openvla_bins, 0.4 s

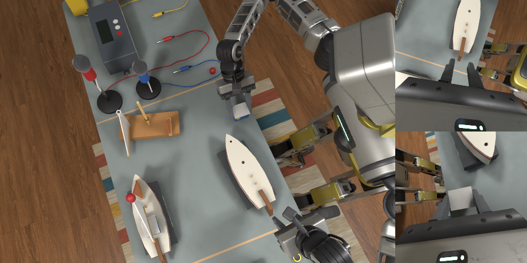R 138 -68 1054, 23 78 58, -94 33 -7, 51. L 222 224 840, -19 -12 97, 89 -45 12, 30. Base. Camera 1034, -5 -34 -94

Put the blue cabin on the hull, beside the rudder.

128 127 126 128 128 128 95 128 128 128 128 128 128 70 128 128 128
